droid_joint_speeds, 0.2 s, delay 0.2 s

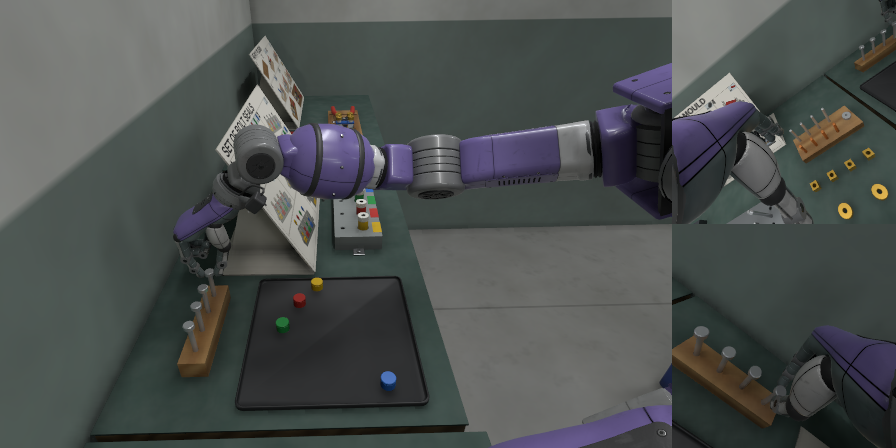R joints 101 22 -44 52 44 -68 11, 745 -208 87, 0 0 -100, 99 10 0, 5, tips 15 31 124, 16 60 126, 6 43 75, -10 40 66. L joints 132 76 -74 137 78 -88 60, 430 238 232, 0 0 -100, -100 0 0, 96, tips 15 12 123, 21 -106 124, 4 -106 125, -13 -107 122. Torso joints 351. Base. Camera 528 326 516, 0 -84 -54, -100 1 -1

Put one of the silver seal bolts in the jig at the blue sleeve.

[0.15, 0.03, 0.04, 0.09, 0.03, -0.22, 0.02, 1.00, 0.005, 0.037, -0.015, 0.006, -0.029, -0.012, 0.000, 0.000, -0.010, 0.000, 0.000, -0.010, 0.00, 0.00, 0.00, 0.00, 0.00, 0.00, 0.00, 0.00, 0.000, 0.000, 0.000, 0.000, 0.000, 0.000, 0.000, 0.000, 0.000, 0.000, 0.000, 0.000, 0.000, 0.000, 0.000, 0.00]
